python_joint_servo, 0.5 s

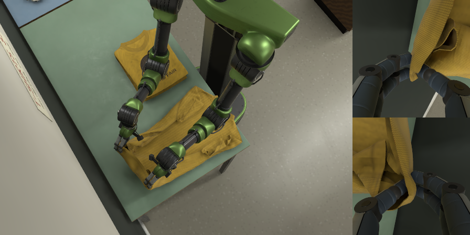R joints -22 21 99 -2 -113 11, 648 -21 953, 72 13 -68, 67 12 74, 0, tips 0 -10 146, 12 7 147, -12 8 148. L joints -1 20 102 1 -113 -5, 674 197 953, 74 -9 -67, -67 8 -74, 1, tips 0 12 146, 12 -6 147, -12 -6 147. Torso joints 610. Base. Camera 744 455 2715, -21 -21 -96, -68 74 -1
right.servo_j([-0.378, 0.369, 1.735, -0.027, -1.976, 0.188])
right.gripper.move(0.000)
right.move_thumb(0.000, -0.010, 0.146)
right.move_index(0.012, 0.007, 0.147)
right.move_middle(-0.012, 0.008, 0.148)
left.servo_j([-0.023, 0.343, 1.773, 0.013, -1.979, -0.087])
left.gripper.move(0.001)
left.move_thumb(0.000, 0.012, 0.146)
left.move_index(0.012, -0.006, 0.147)
left.move_middle(-0.012, -0.006, 0.147)
torso.move(0.610)
base.move(0.000, 0.000, 0.000)

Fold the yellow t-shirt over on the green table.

right.servo_j([-0.348, 0.508, 1.384, 0.016, -1.946, 0.201])
right.move_thumb(0.000, 0.016, 0.132)
right.move_index(0.012, -0.013, 0.137)
right.move_middle(-0.012, -0.015, 0.137)
left.servo_j([-0.028, 0.502, 1.397, -0.006, -1.949, -0.093])
left.gripper.move(0.000)
left.move_thumb(0.000, -0.014, 0.132)
left.move_index(0.012, 0.014, 0.136)
left.move_middle(-0.012, 0.015, 0.136)
